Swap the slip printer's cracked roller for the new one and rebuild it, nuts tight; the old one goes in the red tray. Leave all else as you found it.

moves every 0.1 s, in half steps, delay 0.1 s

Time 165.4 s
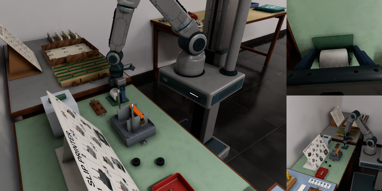C533 R464651475500600500553500415094e500511474

hold
hold
R500500500500500500460
R500498500500500500460
R500500500500500500460
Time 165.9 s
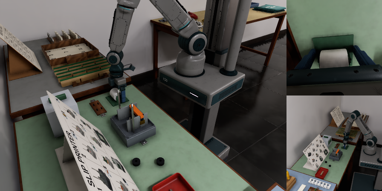C533 R465651475500600500553500415089e499511474

R500500500500500500490
R500500500500500500490
R500500500500500500490
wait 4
R501472497e525482490
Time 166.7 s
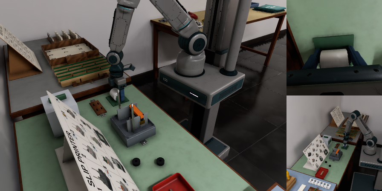C533 R465651475500600500553500415069e499511474

R501440494e550464488
R506408484
R512394475
R518392459
